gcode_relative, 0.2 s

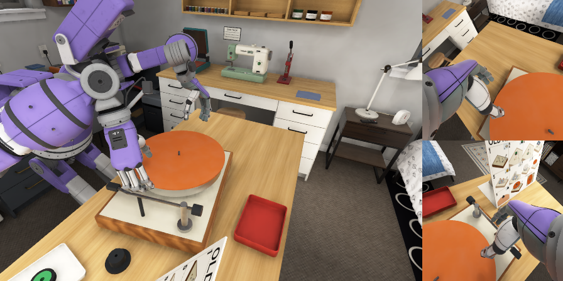R 501 -296 1058, 10 41 -90, 39 -85 -34, 73, tips 15 3 125, 21 91 126, 4 91 125, -12 91 122. L 525 13 1048, -4 -39 -92, -56 -76 34, 72, tips 15 -3 124, 21 -90 125, 4 -90 125, -12 -91 122. Base. Camera 741 -649 1423, -19 80 -56, 97 25 3

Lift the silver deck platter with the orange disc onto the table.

T1 G91 G1 X4.2 Y15.9 Z-0.2 A2.6 B2.5 C-12.6 S73.0
T2 G91 G1 X4.9 Y-8.8 Z-1.2 A-1.6 B2.6 C11.2 S72.4
